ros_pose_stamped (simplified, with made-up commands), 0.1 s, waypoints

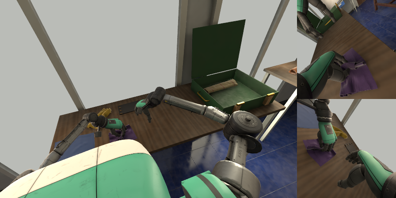R 568 -177 125, 1 0 -100, 87 49 1, 76, tips 15 1 125, 21 92 125, 4 92 125, -12 92 122, -28 94 108. L 579 -20 15, 0 -2 -100, -8 100 -2, 1, tips 16 -44 120, 21 -61 125, 4 -60 124, -13 -57 122, -27 -59 109. Base. Camera 27 -83 700, 75 -19 -63, -30 -95 -8
right_pose: {position: {x: 0.5681, y: -0.1772, z: 0.1249}, orientation: {x: 0.505, y: 0.863, z: 0.002, w: 0.004}}
right_gripper: {position: 0.0757}
right_thumb: {thumb_x: 0.0148, thumb_y: 0.0013, thumb_z: 0.1246}
right_index: {index_x: 0.0207, index_y: 0.0919, index_z: 0.1253}
right_middle: {middle_x: 0.0037, middle_y: 0.0919, middle_z: 0.1254}
right_ring: {ring_x: -0.0122, ring_y: 0.0925, ring_z: 0.1217}
right_little: {little_x: -0.0278, little_y: 0.0939, little_z: 0.1075}
left_pose: {position: {x: 0.5786, y: -0.0204, z: 0.0153}, orientation: {x: 0.042, y: -0.999, z: 0.008, w: 0.003}}
left_gripper: {position: 0.0012}
left_thumb: {thumb_x: 0.0158, thumb_y: -0.0444, thumb_z: 0.1204}
left_index: {index_x: 0.0213, index_y: -0.0610, index_z: 0.1249}
left_middle: {middle_x: 0.0036, middle_y: -0.0601, middle_z: 0.1244}
left_ring: {ring_x: -0.0128, ring_y: -0.0573, ring_z: 0.1217}
left_little: {little_x: -0.0270, little_y: -0.0589, little_z: 0.1093}
base: {forward: 0.0000, left: 0.0000, turn_left: 0.000}

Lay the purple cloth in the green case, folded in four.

right_pose: {position: {x: 0.5685, y: -0.1771, z: 0.1241}, orientation: {x: 0.511, y: 0.860, z: 0.002, w: 0.004}}
right_gripper: {position: 0.0752}
right_thumb: {thumb_x: 0.0149, thumb_y: 0.0013, thumb_z: 0.1246}
right_index: {index_x: 0.0207, index_y: 0.0921, index_z: 0.1253}
right_middle: {middle_x: 0.0038, middle_y: 0.0921, middle_z: 0.1255}
right_ring: {ring_x: -0.0122, ring_y: 0.0926, ring_z: 0.1217}
right_little: {little_x: -0.0272, little_y: 0.0936, little_z: 0.1080}
left_pose: {position: {x: 0.5786, y: -0.0201, z: 0.0143}, orientation: {x: 0.042, y: -0.999, z: 0.006, w: 0.004}}
left_gripper: {position: 0.0000}
left_thumb: {thumb_x: 0.0177, thumb_y: -0.0604, thumb_z: 0.1134}
left_index: {index_x: 0.0205, index_y: -0.0472, index_z: 0.1198}
left_middle: {middle_x: 0.0039, middle_y: -0.0538, middle_z: 0.1220}
left_ring: {ring_x: -0.0128, ring_y: -0.0561, ring_z: 0.1215}
left_little: {little_x: -0.0271, little_y: -0.0588, little_z: 0.1094}
base: {forward: -0.0002, left: 0.0005, turn_left: 0.000}
